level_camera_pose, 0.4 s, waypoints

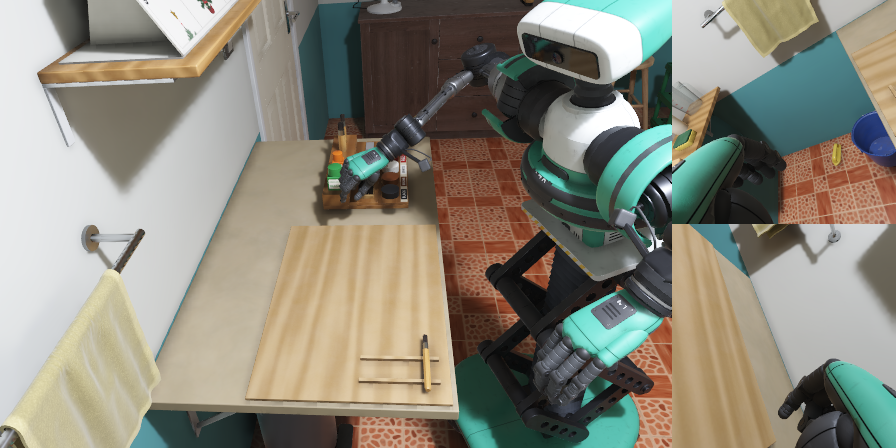R -20 742 1157, -44 89 8, -74 -31 -59, 18, tips 15 24 124, 15 70 125, 7 43 74, -10 40 66, -21 39 60. L 273 594 467, 0 100 0, 97 0 24, 85, tips 15 3 125, 21 -97 125, 4 -97 125, -12 -97 122, -28 -98 106. Base. Camera 857, -5 58 81, 100 8 0
R495685539456589508426469441018t500500500i500500500m500500500r500500500l500500500 L568649367500600500597500524085t500500500i500500500m500500500r500500500l500500500 B500500500

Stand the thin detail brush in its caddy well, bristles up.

R501690503472596494412471462018t500501500m499500500 L568649367500600501597500524085r500501500
